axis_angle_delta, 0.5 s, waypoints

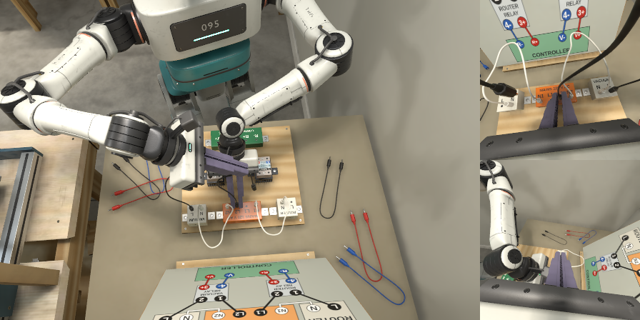R 541 -66 308, 21 68 -70, 96 -29 0, 2. L 543 -84 73, 51 -15 -85, -29 -96 0, 11. Base. Camera 780 -145 930, -38 13 -91, 36 93 -2

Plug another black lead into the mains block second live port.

right position: 0.0 0.0 -0.1; gripper: 0.4
left position: 0.0 0.0 -1.4; gripper: 0.0
base: 0.0 0.0 0.0
